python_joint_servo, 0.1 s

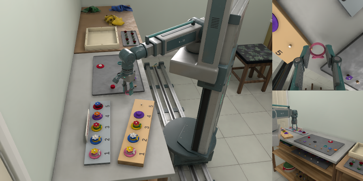R joints -60 86 28 28 0 -86 -17, 311 444 100, 1 -1 -100, 97 -23 1, 35. Torso joints 656. Base. Camera -261 1426 944, 38 -71 -59, -89 -46 0
arm.servo_j([-1.044, 1.498, 0.028, 0.028, -0.008, -1.499, -0.295])
arm.gripper.move(0.035)
torso.move(0.656)
base.move(0.000, 0.000, 0.000)

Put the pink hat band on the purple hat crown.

arm.servo_j([-1.143, 1.499, 0.033, 0.033, -0.001, -1.498, 0.240])
arm.gripper.move(0.000)
